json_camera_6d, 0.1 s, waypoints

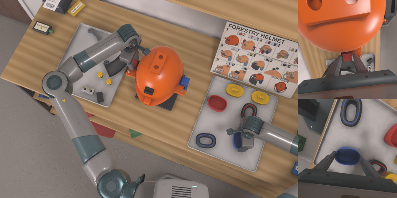R 437 193 1621, 6 32 95, 7 -95 31, 95. L -71 -172 1596, 5 32 95, -38 88 -27, 46. Base. Camera 1657, -6 -32 -95
{"right": {"position": [0.437, 0.193, 1.621], "rotation": [-0.996, -0.045, 0.075, 0.067, -0.947, 0.314], "gripper": 0.095}, "left": {"position": [-0.071, -0.172, 1.596], "rotation": [0.923, 0.349, -0.165, -0.382, 0.882, -0.275], "gripper": 0.046}, "base": [0.000, 0.000, 0.000]}

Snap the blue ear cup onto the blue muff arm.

{"right": {"position": [0.437, 0.193, 1.620], "rotation": [-0.995, -0.055, 0.078, 0.076, -0.948, 0.309], "gripper": 0.089}, "left": {"position": [-0.071, -0.172, 1.596], "rotation": [0.923, 0.348, -0.165, -0.382, 0.884, -0.270], "gripper": 0.046}, "base": [0.000, 0.000, 0.000]}
